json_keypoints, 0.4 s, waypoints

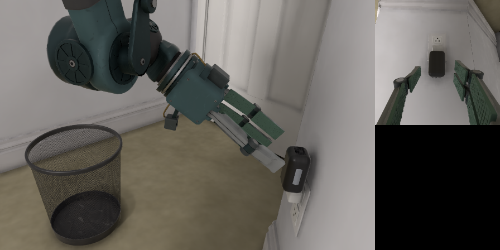R 564 786 450, 82 -7 -57, 9 100 0, 85. Camera 431 315 727, -4 89 -46, 100 7 4
{"arm": {"points": [466.4, 794.7, 518.6, 559.7, 733.7, 449.8, 569.0, 838.1, 449.6]}}

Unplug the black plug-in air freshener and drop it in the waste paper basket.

{"arm": {"points": [504.7, 789.1, 490.2, 598.0, 728.3, 421.3, 607.1, 832.7, 421.2]}}
